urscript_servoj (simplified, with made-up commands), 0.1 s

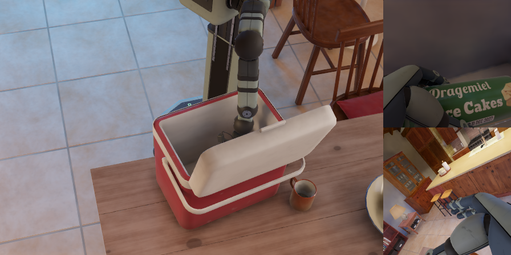R joints 154 35 94 108 63 3 67, 434 1 764, 41 91 -10, 89 -42 -16, 81, tips 13 -10 103, 18 89 104, 3 90 105, -11 90 102. L joints 112 31 -19 99 -10 24 60, 476 465 98, 48 -36 -80, -17 -93 32, 58, tips 12 3 105, 17 -66 105, 3 -68 106, -12 -66 102. Torso joints 806. Camera 1388 1081 1727, -48 -40 -78, -68 73 4
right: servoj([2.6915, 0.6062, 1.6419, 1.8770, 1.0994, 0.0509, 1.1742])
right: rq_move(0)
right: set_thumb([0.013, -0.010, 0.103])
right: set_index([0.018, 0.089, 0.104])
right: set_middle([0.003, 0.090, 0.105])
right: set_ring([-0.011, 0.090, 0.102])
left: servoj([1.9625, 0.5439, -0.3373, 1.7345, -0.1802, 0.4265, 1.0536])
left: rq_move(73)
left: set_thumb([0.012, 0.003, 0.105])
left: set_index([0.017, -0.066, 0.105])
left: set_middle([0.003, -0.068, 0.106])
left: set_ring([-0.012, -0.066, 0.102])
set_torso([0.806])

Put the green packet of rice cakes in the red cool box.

right: servoj([2.6895, 0.6053, 1.6406, 1.8751, 1.0977, 0.0521, 1.1725])
left: servoj([1.9017, 0.5524, -0.3105, 1.6936, -0.1856, 0.4334, 1.0510])
left: rq_move(119)
left: set_thumb([0.013, -0.010, 0.106])
left: set_index([0.017, -0.059, 0.105])
left: set_middle([0.003, -0.063, 0.105])
left: set_ring([-0.011, -0.063, 0.102])
